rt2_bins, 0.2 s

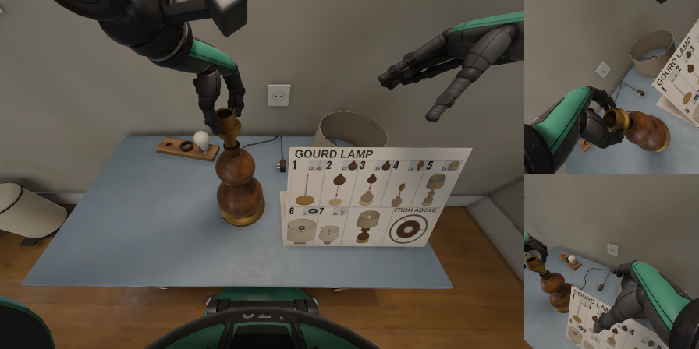R 422 -241 401, -11 57 -82, 99 17 -1, 96, tips 15 -12 123, 21 106 124, 4 106 125, -13 107 122, -28 104 102. L 419 69 355, -1 0 -100, -91 41 1, 46, tips 15 -16 125, 24 -77 125, 6 -77 125, -10 -39 64, -21 -39 59. Base. Head 0 45. Camera 141 0 550, 60 0 -80, 0 -100 0

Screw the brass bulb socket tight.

0 128 128 128 128 128 128 0 128 128 128 128 128 128 128 128 128 128 128 128 128 128 128 127 128 128 128 128 205 133 128 128 128 128 128 128 128 128 128 128 128 129 128 128 128 128 128 128 128 128
